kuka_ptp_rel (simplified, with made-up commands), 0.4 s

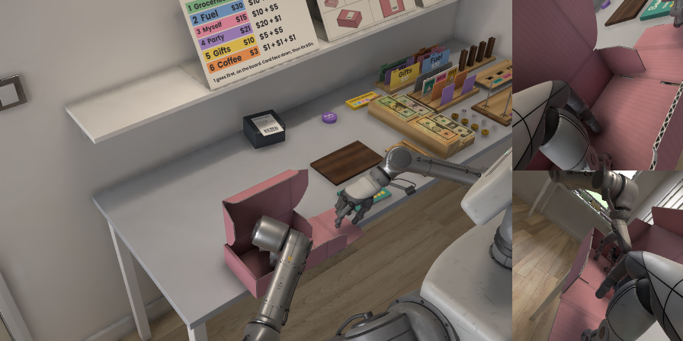R joints 27 51 -30 102 97 -58 -55, 590 -213 48, 11 29 -95, 14 94 30, 30, tips 13 19 134, 16 83 135, 7 47 80, -11 44 71. L joints 34 20 -45 98 23 -70 26, 642 22 18, 1 0 -100, -84 53 -1, 19, tips 15 -26 133, 16 -75 135, 7 -47 80, -11 -43 71. Torso joints 705. Base. Camera -199 664 1198, 63 -45 -63, -60 -80 -3

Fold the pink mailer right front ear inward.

R: PTP_REL {A1 -5.50, A2 2.59, A3 0.05, A4 9.97, A5 -2.08, A6 2.47, A7 5.40}
R: GRIP(30.5)
L: PTP_REL {A1 0.05, A2 0.00, A3 0.03, A4 -0.23, A5 0.15, A6 0.15, A7 -0.10}
L: GRIP(37.6)
L: SET_index({index_x 0.0, index_y -1.3, index_z 0.6})
